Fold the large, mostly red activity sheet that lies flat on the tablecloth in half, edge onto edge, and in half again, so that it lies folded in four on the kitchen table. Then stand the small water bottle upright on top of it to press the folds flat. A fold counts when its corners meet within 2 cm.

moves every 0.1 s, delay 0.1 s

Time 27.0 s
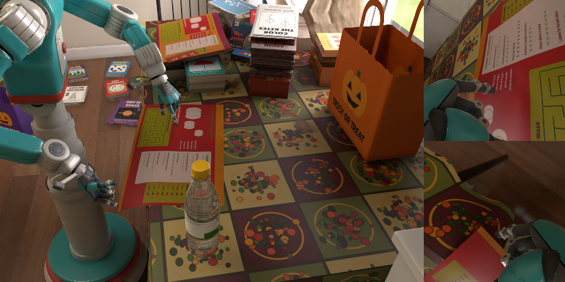C538 R443660404597500475500600500047t510492581i510569582m504529549r494527544l486525540e369608410 L470650469498600502431498572033t509497583i514431582m504477548r494477542l487477539e433608530

L510502541505487505500
L510501540505487505500
L510503540504487505500
L509510536503490504500
L507517530502493503500
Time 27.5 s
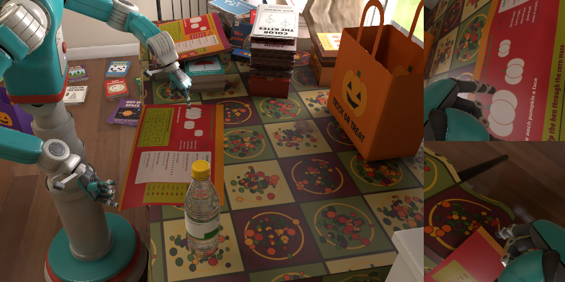C538 R443660404597500475500600500047t510492581i510569582m504529549r494527544l486525540e369608410 L477652491487599508417485553033t509497583i514431582m504477548r494477542l487477539e432607539

L503518517
L500514506501499500500
L499507501
L498502501
L492501502500497500500
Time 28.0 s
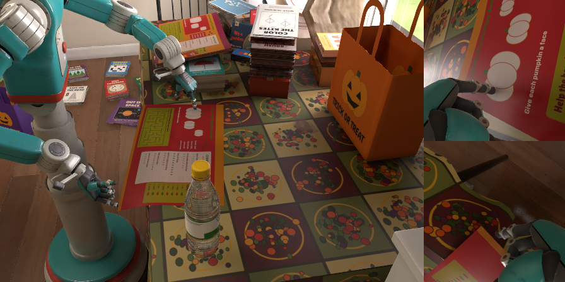C538 R443660404597500475500600500047t510492581i510569582m504529549r494527544l486525540e369608410 L478658497485599509415483549033t509497583i514431582m504477548r494477542l487477539e431609539

L486501503500495500500e496500510
L483501504500494500500i500502501
L481500505500493500500
L481500504500493501500
L483500504500494501500
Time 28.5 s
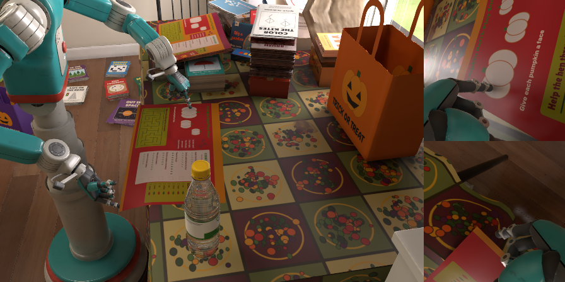C538 R443660404597500475500600500047t510492581i510569582m504529549r494527544l486525540e369608410 L471658498485599507410484540035t509497583i514427581m504477548r494477542l487477539e428610545

L489500503
hold
L497497500
L498493500499499500500
L499490501494495499500
